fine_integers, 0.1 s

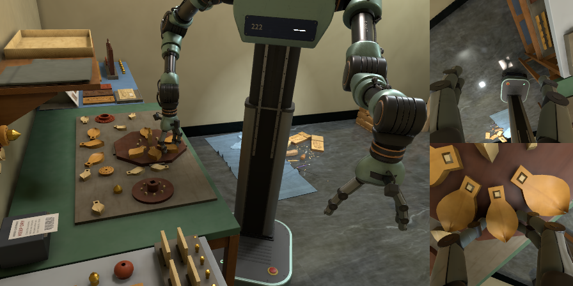R 109 -382 44, 0 0 -100, -94 34 0, 46, tips 0 -32 145, 12 32 146, -12 31 146. L 656 237 261, 0 0 -100, 0 -100 0, 126, tips 0 75 145, 12 -74 147, -12 -74 147. Base. Camera 1282 6 720, -87 -15 -47, -19 98 5
10902,-38184,4422,17997,-25720,23,4639,0,-3205,14502,1152,3157,14605,-1152,3131,14597,65591,23721,26144,-31403,-7,32,12610,0,7514,14544,1151,-7408,14653,-1151,-7409,14653,0,0,0

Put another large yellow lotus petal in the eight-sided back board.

10831,-38224,4402,17949,-25754,29,4847,0,-3379,14511,1151,3373,14613,-1151,3298,14605,65611,23702,26147,-31408,-8,16,12610,0,7515,14544,1152,-7410,14652,-1152,-7410,14652,4,0,3
